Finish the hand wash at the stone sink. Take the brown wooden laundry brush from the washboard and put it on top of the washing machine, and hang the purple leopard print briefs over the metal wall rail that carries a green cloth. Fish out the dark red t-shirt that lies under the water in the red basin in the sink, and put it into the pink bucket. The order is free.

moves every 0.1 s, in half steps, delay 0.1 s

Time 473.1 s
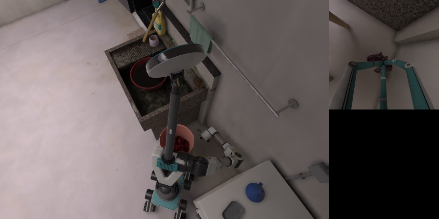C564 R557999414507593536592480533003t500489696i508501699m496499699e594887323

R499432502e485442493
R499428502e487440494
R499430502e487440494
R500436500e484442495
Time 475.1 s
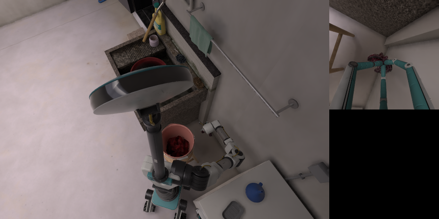C564 R557954415507593537592480532003t500489696i508502699m496499699e582838318

R497446498e482446498
R499448497e482446498
R498444496e483446496
R498444496499500502500e482444498
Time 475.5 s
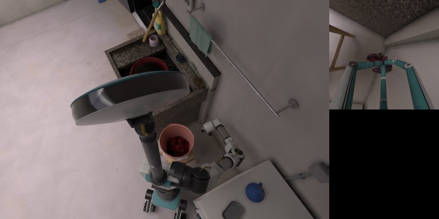C564 R557946415507593537592480532003t500489696i508502699m496499699e580829318

R497442498e482444498
R499442497e484442499
R498442496e484442499
R498440496e487440499
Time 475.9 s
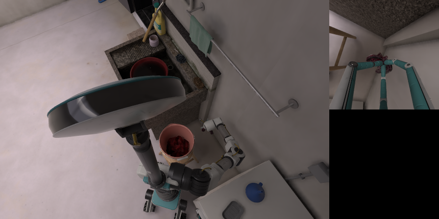C564 R557937415507593536593481532003t500489696i508502699m496499699e577819317

R497440498498500499500e486442500
R498440499e488444500
R498444496e488448500
R499446497e489446498
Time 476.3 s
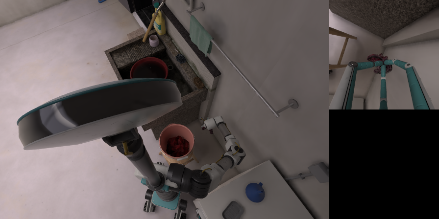C564 R557928414507593536593481533003t500489696i508502699m496499699e575810317

R498446496e489446498
R497446498e488446500
R498446496e491446499
R498446496e491446499
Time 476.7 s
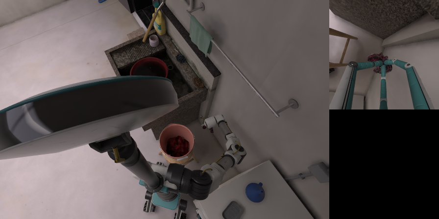C564 R557920414507593535593481533003t500489696i508502699m496499699e574801317

R498448496e490446501
R497452498e486448503
R498458499e486454503
R498466499e489464502
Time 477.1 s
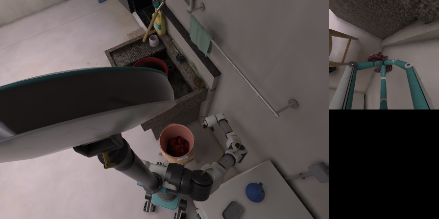C564 R557912414507593535593481533003t500489696i508502699m496499699e572792317

R498474499e494476501
Re497486501
hold
hold
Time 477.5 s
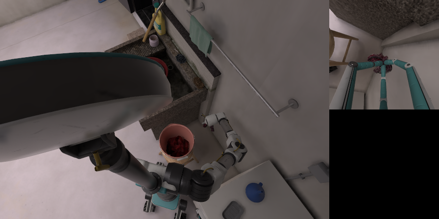C564 R557909414507593535593481533003t500489696i508502699m496499699e571789317

R497494498
hold
hold
hold
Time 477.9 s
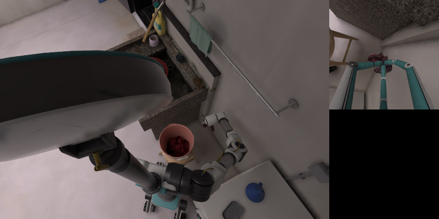C564 R557909414507593535593481533003t500489696i508502699m496499699e572789317

hold
hold
R498474499
R497450501503500499500
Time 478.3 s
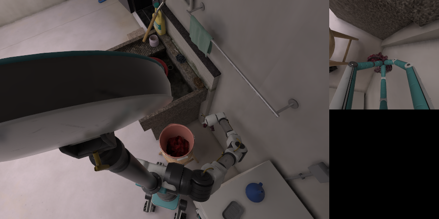C564 R557908413507593535593481533003t500489696i508502699m496499699e572789317

R494414501507502500500
R493386500510504499500
R490360501513504499500
R491340504515504498500
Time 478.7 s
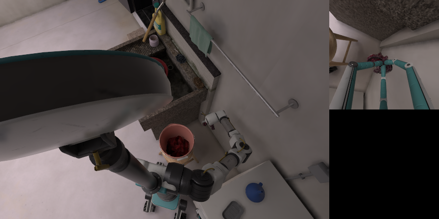C564 R556895414508592539593479531003t500489696i508502699m496499699e580782313

R489332502515504498500
R488328500515504498500
R487330499515504498500
R488330497518504497500
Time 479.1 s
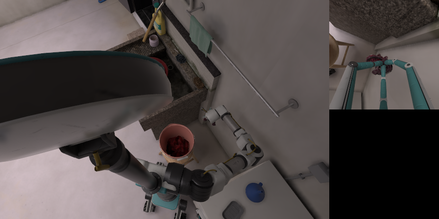C564 R555868415509588547593476527003t500489696i508502699m496499699e590771308

R485330498519502496500
R483330494519502496500
R483328494519502496500
R481332493519502496500
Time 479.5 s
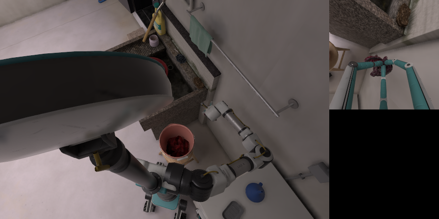C564 R553841415512582556593471522003t500489696i508502699m496499699e596762303

R481338493519502496500
R483348494519502496500
R485370493517502496500
R489396495514502497500
